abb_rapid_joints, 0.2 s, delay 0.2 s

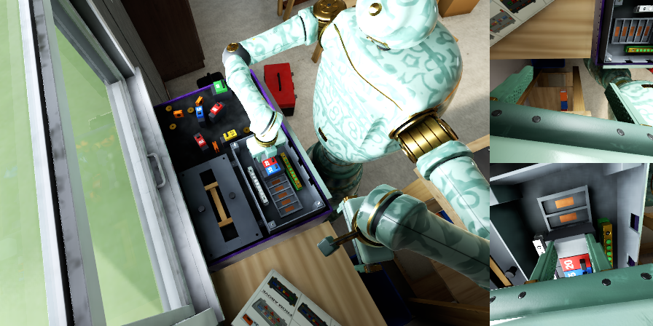R joints 88 9 -81 101 -139 123 138, 391 23 83, 0 0 -100, -100 -1 0, 43. L joints 148 70 -109 110 -123 150 -32, 348 368 302, -2 0 -100, -23 -97 0, 110. Torso joints 369. Base. Camera 548 376 907, -9 -40 -91, -92 38 -8
T_ROB_R: MoveAbsJ [87.5,9.2,-81.0,101.2,-138.9,122.7,137.9], vmax, fine, tool0;
T_ROB_R: g_MoveTo 42.9;
T_ROB_L: MoveAbsJ [148.1,70.2,-108.8,110.4,-123.1,149.7,-31.9], vmax, fine, tool0;
T_ROB_L: g_MoveTo 110.0;
Set_torso [368.6];
Set_base [0.0,0.0,0.0];

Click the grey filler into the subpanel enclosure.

T_ROB_R: MoveAbsJ [87.8,9.2,-80.8,101.1,-138.7,123.0,137.7], vmax, fine, tool0;
T_ROB_R: g_MoveTo 52.9;
T_ROB_L: MoveAbsJ [148.1,70.2,-108.8,110.5,-123.1,149.7,-31.9], vmax, fine, tool0;
Set_base [0.0,0.1,0.0];
